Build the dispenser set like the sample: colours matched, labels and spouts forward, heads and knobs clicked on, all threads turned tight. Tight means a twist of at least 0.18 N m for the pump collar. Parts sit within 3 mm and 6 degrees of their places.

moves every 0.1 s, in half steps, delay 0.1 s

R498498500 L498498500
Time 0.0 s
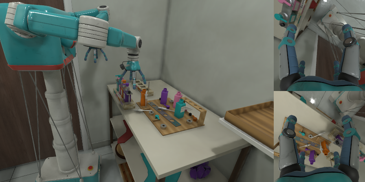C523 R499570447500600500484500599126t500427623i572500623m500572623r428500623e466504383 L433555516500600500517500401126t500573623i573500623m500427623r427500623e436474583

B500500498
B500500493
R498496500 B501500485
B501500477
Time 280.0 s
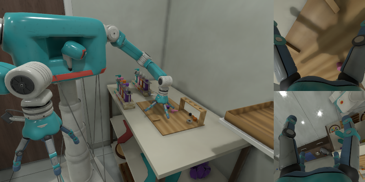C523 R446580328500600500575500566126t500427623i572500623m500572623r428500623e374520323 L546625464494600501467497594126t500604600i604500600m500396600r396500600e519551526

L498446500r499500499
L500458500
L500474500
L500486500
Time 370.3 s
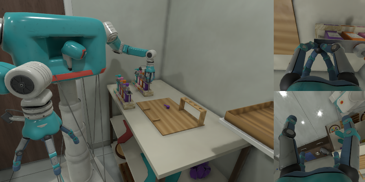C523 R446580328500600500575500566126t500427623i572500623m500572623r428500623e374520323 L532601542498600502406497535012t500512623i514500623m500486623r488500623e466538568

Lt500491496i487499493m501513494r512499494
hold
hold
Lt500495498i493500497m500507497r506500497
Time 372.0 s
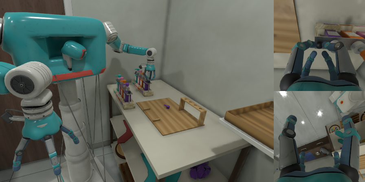C523 R446580328500600500575500566126t500427623i572500623m500572623r428500623e374520323 L532596542498600502406497535022t500518623i518500623m500482623r482500623e467536569

Li495500500
Lt500495500i495500500m500506500r505500500
Lt500495500i495500500m500506500r505500500
Li495500500m500506500r505500500
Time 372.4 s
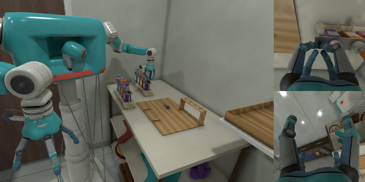C523 R446580328500600500575500566126t500427623i572500623m500572623r428500623e374520323 L532596542498600502406497535009t500511623i513500623m500489624r488500623e467536569

L500500500t500495500i495500500m500506499r506500500
L500504500t500495500i495500500m500507499r506500500
L500508502t500495500i495500500r506500500
L498508502t500495500i494500500r506500499
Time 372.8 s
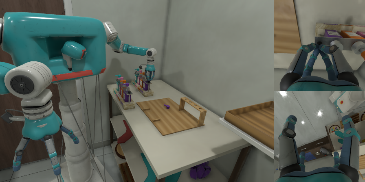C523 R446580328500600500575500566126t500427623i572500623m500572623r428500623e374520323 L532598542498600502406497535001t500507624i509500624m500493624r492500625e467537568

L498508500t500498498i496500498m500504497r505500497
L498514502t500493495i490500493m500512493r512500492
L498518502i490500493r512500493
L502500502500500500500t500493496
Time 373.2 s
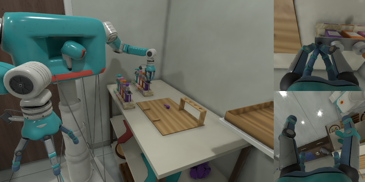C523 R445580328501600500575499566126t500427623i572500623m500572623r428500623e373520323 L532598542499600502406498535000t500507623i508500623m500493624r492500624e467537568

L500500502m500511494
hold
hold
hold
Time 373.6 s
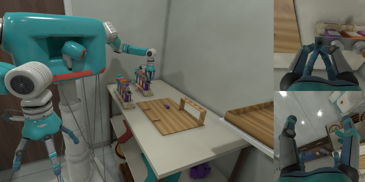C523 R446580328500600500575500566126t500427623i572500623m500572623r428500623e374520323 L532598542499600502406498535000t500506623i508500623m500494624r493500624e467537568

hold
L496496499
L496490499
L498486502r511500494
L498486502t500493496i489500494m500512493r512500493
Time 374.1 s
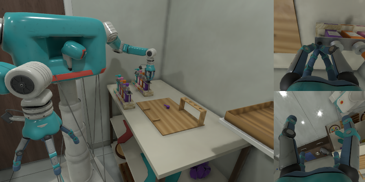C523 R446580328500600500575500566126t500427623i572500623m500572623r428500623e374520323 L532597542498600502406498535000t500506623i508500623m500494624r493500624e466536569

Lt500492495i488500493m500513492r514500492
Lt500491495i487500492m500514491r515500491
Lt500490495i486500492m500516491r516500491
L500498500t500490494i485500491m500517490r517500489
Lt500496498i493500497m500508496r508500496
L500502500498500502500t500497499i495500498m500506497r507500497
L500508500t500497498r506500496
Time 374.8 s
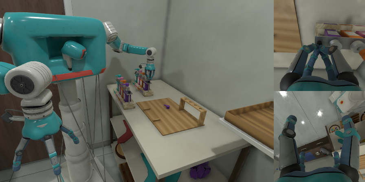C523 R446580328500600500575500566126t500427623i572500623m500572623r428500623e374520323 L532596542498600502406498535000t500506623i508500623m500494624r493500624e466536569

L500510500t500497498i495500497
L500510500r507500496
L500508500m500506496
L498510502500498502500
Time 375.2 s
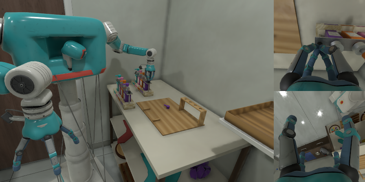C523 R446580328500600500575500566126t500427623i572500623m500572623r428500623e374520323 L532598542498600501406498535000t500507623i508500623m500494624r492500624e467537568

L498516502
L498520500500500502500t500494497i491500496m500510495r511500495
L498524500i491500495r511500494
L498528500
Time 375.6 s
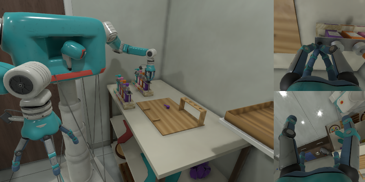C523 R445580328501600500575499566126t500427623i572500623m500572623r428500623e374520323 L532598542498600502406498535000t500507623i508500623m500494623r492500624e467537568

L504500503500500500500i490500495
hold
L502502500t500494497m500511495r511500495
hold
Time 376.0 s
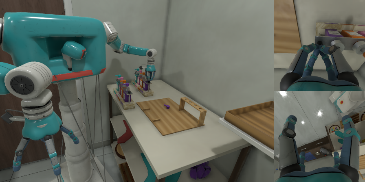C523 R446580328500600500575500566126t500427623i572500623m500572623r428500623e374520323 L533598542498600502406497535000t500506623i508500623m500494624r492500623e467537568

hold
hold
L500498502
L500492502
L500488500t500493497m500511494r512500494
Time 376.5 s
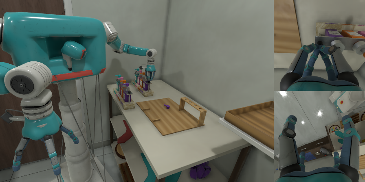C523 R446580328500600500575500566126t500427623i572500623m500572623r428500623e374520323 L533597542498600502406498535000t500506623i508500623m500494624r493500624e467537568

L498486500i490500494m500512493r512500493
Lt500492496i488500494m500513492r514500492
Lt500491495i487500493m500514491r515500491
Lt500490494i485500492m500516490r516500490
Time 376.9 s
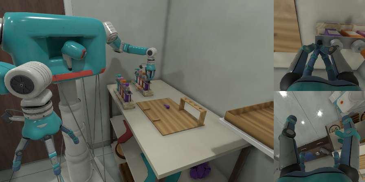C523 R446580328500600500575500566126t500427623i572500623m500572623r428500623e374520323 L533596542498600502406498535000t500506623i507500623m500495624r493500624e467536569

Li484500490m500517489r518500489
L500496500
L501490496500502500500t500497496i492500494m500508493r509500493
L506484491500506500500t500510499i508500499m500492498r493500498
L518486469500520500500t500519500i518500500m500480499r482500499
L531494443500534500500t500519501i518500501m500480501r481500500
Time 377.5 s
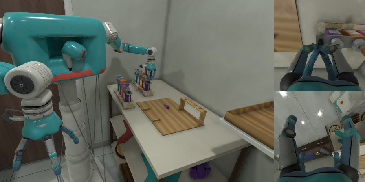C523 R446580328500600500575500566126t500427623i572500623m500572623r428500623e374520323 L534594540498600502408498538004t500509622i509500622m500492622r491500622e470535568

L543508418500548502500r485500501
L552522404500556502500m500492501
L555528400498560500500t500501500
L554528402498560500500i501500500m500499500r499500500
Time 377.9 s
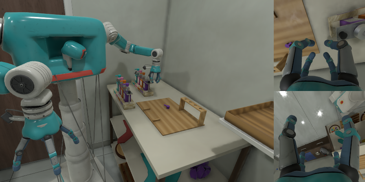C523 R446580328500600500575500566126t500427623i572500623m500572623r428500623e373520323 L544597522498600502429497570038t500526623i525500623m500475623r474500623e490537562

L552526404500558500500
L554526406500556498500e579524435
L554528406498556498500e570530427
L549534407498556500500
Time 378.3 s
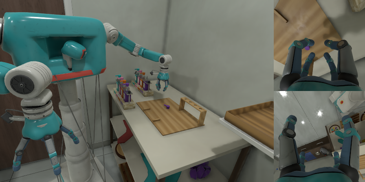C523 R446580328500600500575500566126t500427623i572500623m500572623r428500623e373520323 L556604501498600503466497594038t500526623i526500623m500474623r474500623e508542547

L540546426500544500500
L527558450500530500500
L513554476
L501538492498504500500
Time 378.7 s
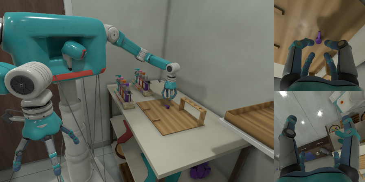C523 R446580328500600500575500566126t500427623i572500623m500572623r428500623e373520323 L564615486498600503495497600038t500526623i526500623m500474623r474500623e515548535

L500518500
L500504502
hold
hold
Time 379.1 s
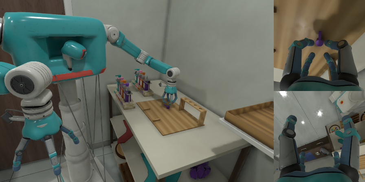C523 R446580328500600500575500566126t500427623i572500623m500572623r428500623e374520323 L564619486498600502496498600038t500526623i526500623m500474623r474500623e515550534

hold
hold
hold
L498496502
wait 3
L500508502
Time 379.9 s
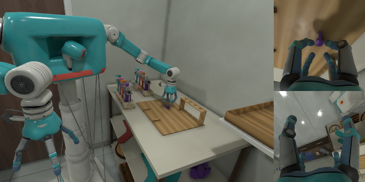C523 R446580328500600500575500566126t500427623i572500623m500572623r428500623e374520323 L564619486498600502495498600038t500526623i526500623m500474623r474500623e515549534

L500520502500500498500
L500530502
L500536502
L500532500
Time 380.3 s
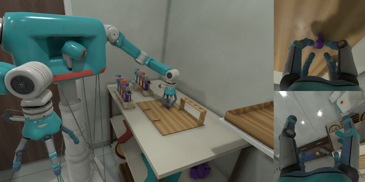C523 R446580328500600500575500566126t500427623i572500623m500572623r428500623e374520323 L564625487499600503495497600038t500526623i526500623m500474623r474500623e514552532

L500518500
hold
L498500502
hold
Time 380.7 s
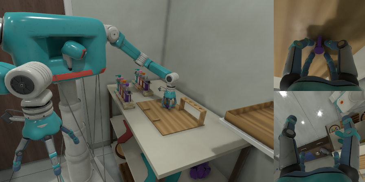C523 R446580328500600500575500566126t500427623i572500623m500572623r428500623e374520323 L564629486499600503496497600038t500526623i526500623m500474623r474500623e513553531

hold
Lt500496500i495500500m500505500r504500500
hold
Lt500495500i495500500m500506500r505500500
Lt500495500i494500500m500506500r505500500
Lt500496500i495500500m500506500r505500500
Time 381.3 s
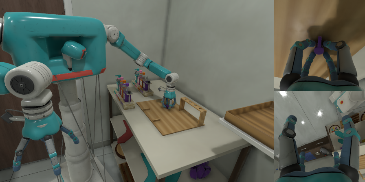C523 R446580328500600500575500566126t500427623i572500623m500572623r428500623e374520323 L564629486499600503496497600029t500521623i521500623m500479623r478500623e513553531

Lt500495500i494500500m500506500r505500500
Lt500495500i494500499m500506499r505500500
Lt500501500i499500499m500501499r505500500
Lt500497498i493500497m500507497r505500498
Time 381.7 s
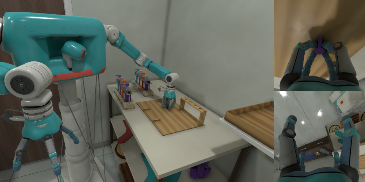C523 R446580328500600500575500566126t500427623i572500623m500572623r428500623e374520323 L564628486499600503496497600021t500518624i517500624m500483624r482500624e513553531

Lt500490495i485500492m500516492r513500493
Lt500485492i479500488m500522488r519500488
Lt500489494i483500491m500517491r515500491
L500496500t500489495m500517491r515500492
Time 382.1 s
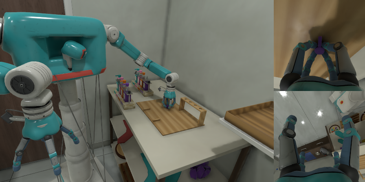C523 R446580328500600500575500566126t500427623i572500623m500572623r428500623e374520323 L564629487499600503496497600019t500517623i516500623m500484623r484500622e513553531

L500482502r514500493
L497466504500498500500
L491444517500492500500
L482428531500486500500
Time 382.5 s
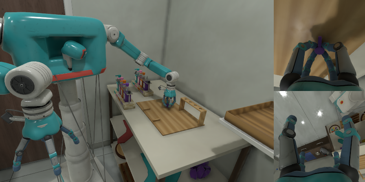C523 R446580328500600500575500566126t500427623i572500623m500572623r428500623e374520323 L564624487499600503494497600019t500517623i516500623m500484623r483500622e513550535

L468430553500474500500
L458438574500464500500
L452444587500458502500t500488494i482500491m500519490r517500492e443462577
L451446591500454502500t500486493i479500489m500521488r519500490e432466573
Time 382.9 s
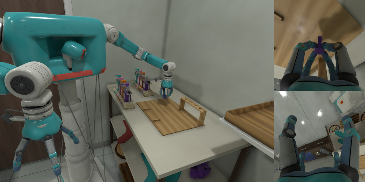C523 R446580328500600500575500566126t500427623i572500623m500572623r428500623e374520323 L557609500499600503472497596019t500517623i516500623m500484623r483500622e505541551

L451446591500454500500t500485492i477500487m500523486r521500488
L451446591500454500500
L451448593500454500500i478500487
L451448593500456500500
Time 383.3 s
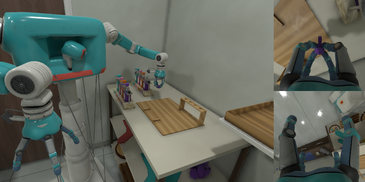C523 R446580328500600500575500566126t500427623i572500623m500572623r428500623e374520323 L546598520499600502440498580019t500517623i516500623m500484623r484500623e488533564

L451446593502456500500
L451446591502454500500e411502522
L451450589500456500500e412512512
L454458583500460500500e425498511
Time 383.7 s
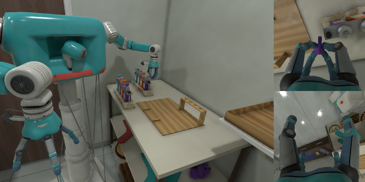C523 R446580328500600500575500566126t500427623i572500623m500572623r428500623e374520323 L535586540499600502416498555019t500517623i516500623m500484623r484500623e468532570

L463480567500466500500t500487493i481500489m500520489r518500490e443508502
L476504544500476500500t500489495i484500492m500516492r515500493e463530491
L489518525e482530489
L499522508
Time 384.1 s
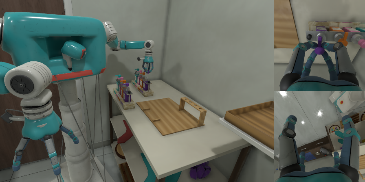C523 R446580328500600500575500566126t500427623i572500623m500572623r428500623e374520323 L528584552498600501406498535019t500517623i516500623m500484623r483500623e458536569

L500514500502500500500r515500492
hold
L500498500500500500500
hold
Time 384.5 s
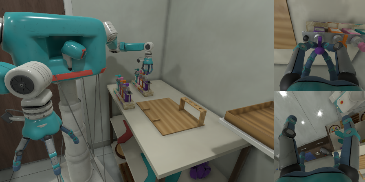C523 R446580328500600500575500566126t500427623i572500623m500572623r428500623e374520323 L528586553498600502406498535019t500517623i516500623m500484623r483500623e458536569

Lt500487493i481501490m501520489r518501490
L500504500500504500500t500481489i473500483m500527483r526500484
L500510498498508502500t500480488i472501482m500528482r526501483
L500512498
L502512500500502500500r526501483
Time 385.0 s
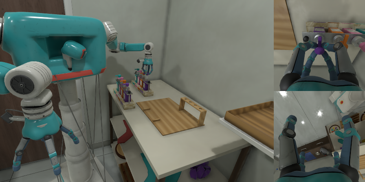C523 R446580328500600500575500566126t500427623i572500623m500572623r428500623e374520323 L528588552497600501408497538018t500516623i516500623m500484623r484500622e459537569

L500510500
L498510500
L498514500t500480487i471501480m501530479r528501481
L498520502t500477486i468500477m501533476r531500478
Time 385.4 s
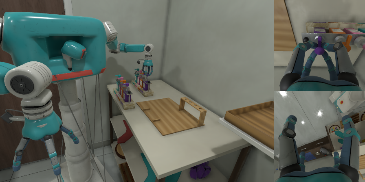C523 R446580328500600500575500566126t500427623i572500623m500572623r428500623e374520323 L528590552498600501408498539018t500516622i516500623m500484623r484500622e459538568

L498526502t500475483i465500473m500536472r533500474
L500528500t500474482i464500471m500536471r535500473
L498524502t500475483
L498522502r533500474
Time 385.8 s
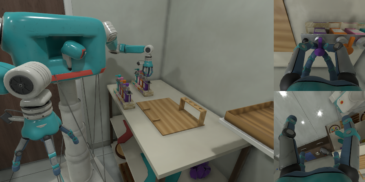C523 R446580328500600500575499566126t500427623i572500623m500572623r428500623e374520323 L528593552498600502408498539015t500515622i514500621m500486621r485500621e459539568

L498510502
L498504502
L498496502
L498488502
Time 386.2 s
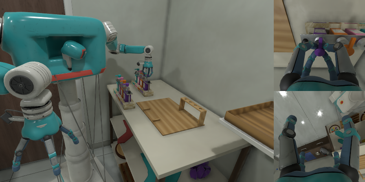C523 R446580328500600500575500566126t500427623i572500623m500572623r428500623e374520323 L528593552498600501408498539015t500515622i514500621m500486621r485500621e459539568

L498488502t500478485i468500476m500532476r531500477
Lt500481488i472500481m500528481r526500482
Lt500479486i469500477m500531477r529500479
Lt500476484i466500473m500534473r532500475
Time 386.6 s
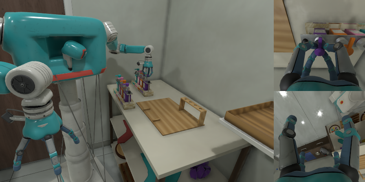C523 R446580328500600500575500566126t500427623i572500623m500572623r428500623e374520323 L528593552497600501408497538016t500515622i514500622m500486622r485500621e458539568

Lt500475483i465500471m500535471r534500473
L498496500
hold
L498496500
hold
L500498500
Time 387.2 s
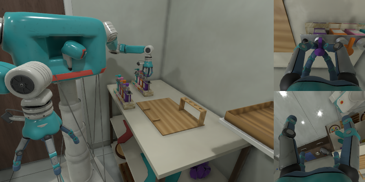C523 R446580328500600500575500566126t500427623i572500623m500572623r428500623e374520323 L528593552498600501408497538015t500515622i514500622m500486622r485500621e458539568

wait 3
L498496500t500477484i467500473m500534473r532500475
L498492502t500488494i482500490m500519490r518500491
L498490502500502500500t500501500i499500500m500501500r501500500
L500488502t500502500i501500500m500499500r499500500
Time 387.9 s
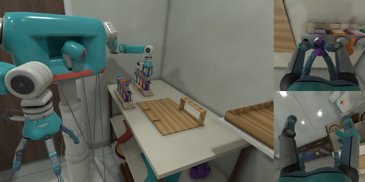C523 R446580328500600500575500566126t500427623i572500623m500572623r428500623e374520323 L528593552497600501408497539016t500516622i515500622m500486622r485500622e458538568

L500490500500500500500t500502499i502500499m500498499r498500499
Lt500503499i502500499m500498499r498500499
Lt500507500i508500499m500492499r493500500
Lt500509501i510500500m500490500r491500501
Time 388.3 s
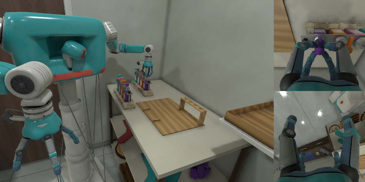C523 R446580328500600500575500566126t500427623i572500623m500572623r428500623e374520323 L528592552497600501408497539024t500520622i518500622m500482622r481500622e459538568

Lt500506501i508500501m500492501r493500501
L498488500i504500501
L498474502
L501450504
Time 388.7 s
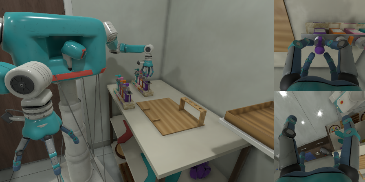C523 R446580328500600500575500566126t500427623i572500623m500572623r428500623e374520323 L528590552498600501408497539039t500527623i527500623m500474623r474500623e459537569

L505428507
L510416512498500498500
L516414515499500496500
L512436514498500498500
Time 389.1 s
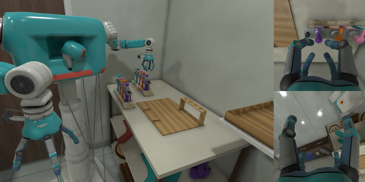C523 R446580328500600500575500566126t500427623i572500623m500572623r428500623e374520323 L530574554499600500408499539040t500527623i527500623m500473623r474500623e461530571

L506462509
L503482505
hold
hold
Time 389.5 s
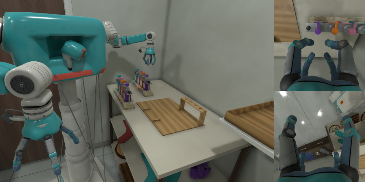C523 R446580328500600500575500566126t500427623i572500623m500572623r428500623e374520323 L531567556500600500408500539040t500527623i527500623m500473623r474500623e462527572

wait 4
L500500500
hold
hold
hold
